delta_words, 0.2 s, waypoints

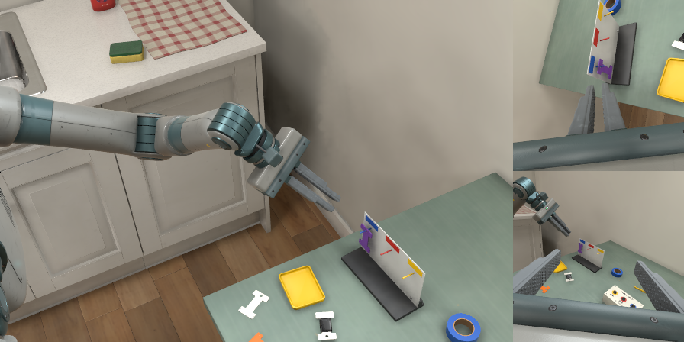R 60 774 365, 40 20 89, 92 -2 -40, 128. L 97 915 851, 70 71 -9, -57 49 -66, 13. Camera 1063, -4 70 72, 100 5 0

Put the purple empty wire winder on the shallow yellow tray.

R up 1 away 1 tipaway 0 L right 20 down 19 near 5 tipaway 1
